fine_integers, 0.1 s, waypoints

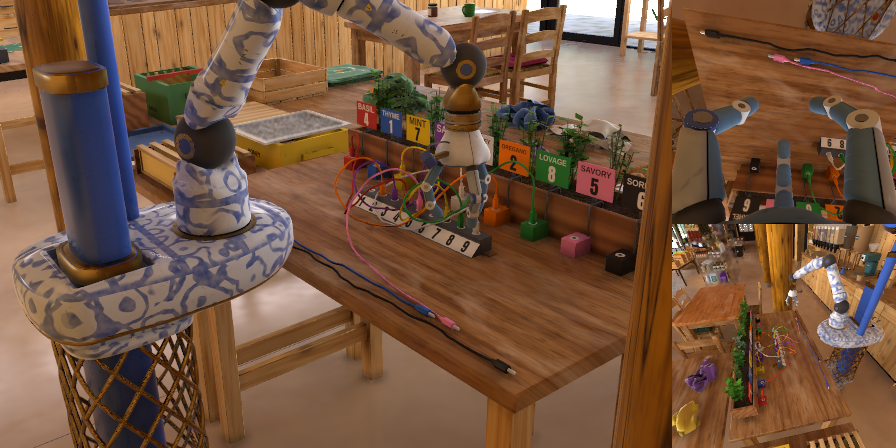R 365 -354 1022, 0 -2 -100, 37 93 -2, 66, tips 0 -41 147, 35 20 147, -36 20 147. Base. Camera -491 -1237 1505, 52 77 -38, 82 -57 -4
36473,-35378,102202,5839,30856,-373,6567,0,-4100,14695,3526,2006,14675,-3564,2015,14663,0,0,0

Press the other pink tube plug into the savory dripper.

36523,-35469,102107,6044,30832,-366,6545,0,-4169,14686,3532,2022,14697,-3565,2022,14683,-660,742,0
